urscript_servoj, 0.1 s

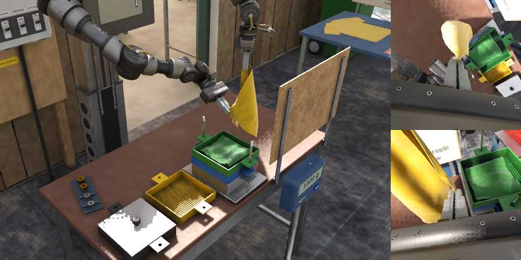R joints 59 -12 -100 62 -9 -76 110, 627 123 205, 86 -4 -51, -5 -100 0, 2. L joints 106 8 -117 56 -77 27 173, 656 176 394, 0 0 -100, 58 -81 0, 2. Torso joints 928. Base. Camera 1528 -982 1049, -58 60 -55, 71 70 1
servoj([1.0281, -0.2124, -1.7442, 1.0790, -0.1619, -1.3254, 1.9209]) # right
rq_move(251) # right
servoj([1.8455, 0.1403, -2.0505, 0.9806, -1.3493, 0.4679, 3.0168]) # left
rq_move(251) # left
set_torso([0.928])
set_base([0.000, 0.000, 0.0000])

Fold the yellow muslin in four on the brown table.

servoj([1.0760, -0.2378, -1.7637, 1.0571, -0.3935, -1.3021, 2.1618]) # right
rq_move(254) # right
servoj([1.8473, 0.1407, -2.0501, 0.9811, -1.3508, 0.4688, 3.0173]) # left
rq_move(255) # left
set_torso([0.927])
set_base([0.000, 0.000, 0.0002])
